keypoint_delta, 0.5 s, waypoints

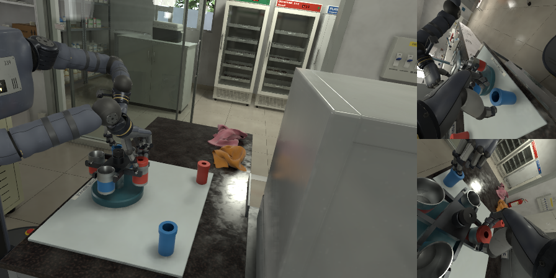R -162 443 783, 31 95 -3, 22 -4 98, 40, tips 15 19 125, 24 74 125, 7 75 125, -10 43 56, -22 42 51. L -289 473 974, 27 96 -10, 24 3 97, 53, tips 15 -13 125, 24 -80 126, 6 -81 125, -10 -40 66, -22 -40 59. Camera 599, 5 40 92, 99 -13 0

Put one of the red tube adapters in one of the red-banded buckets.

R500501500499501496501500504t500499500i500501500m500501500r500500500l501499501 L500518500502499508498499493t500504500i500496500m500496500r500500500l500500500
